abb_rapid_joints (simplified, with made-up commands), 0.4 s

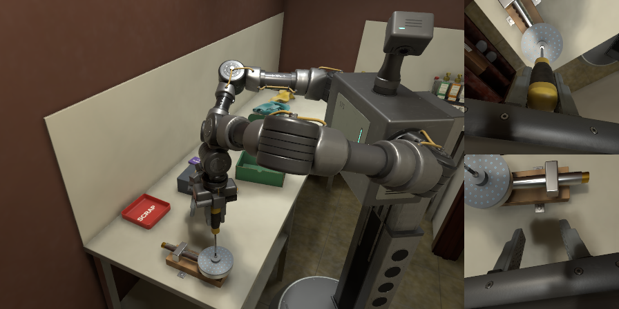R joints 95 16 -124 94 -27 -3 -80, 577 -24 129, 21 46 -86, 92 -40 1, 50. L joints 111 15 -116 96 -68 19 91, 539 131 252, 0 0 -100, -98 -19 0, 29. Torso joints 801. Base. Camera 591 825 908, -11 -84 -53, -99 12 3
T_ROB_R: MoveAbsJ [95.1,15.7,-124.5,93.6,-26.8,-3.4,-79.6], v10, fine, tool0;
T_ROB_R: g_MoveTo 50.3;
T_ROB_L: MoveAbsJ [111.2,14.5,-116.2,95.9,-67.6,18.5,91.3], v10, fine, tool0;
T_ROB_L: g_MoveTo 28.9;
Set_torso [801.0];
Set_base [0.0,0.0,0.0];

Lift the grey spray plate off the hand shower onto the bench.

T_ROB_L: MoveAbsJ [114.7,12.7,-122.5,96.9,-60.8,20.9,41.5], v80, fine, tool0;
T_ROB_L: g_MoveTo 0.2;
